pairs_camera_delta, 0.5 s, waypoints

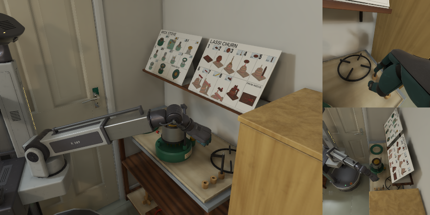R 199 155 1122, 18 61 77, 94 13 -32, 12, tips 15 26 122, 15 69 123, 7 36 87, -9 31 78, -18 32 70. Base. Camera 845, -3 -90 -43

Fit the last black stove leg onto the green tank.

position x=+51 y=+58 z=-32 rotation rx=+0.9 ry=+25.9 rz=+10.8 grip=+1 thumb thumb_x=+0 thumb_y=+0 thumb_z=+0 index index_x=+0 index_y=+0 index_z=+0 middle middle_x=+0 middle_y=+0 middle_z=+0 ring ring_x=+0 ring_y=+0 ring_z=-1 little little_x=+0 little_y=+0 little_z=+1 | base forward=+0 left=+0 turn_left=+0.0
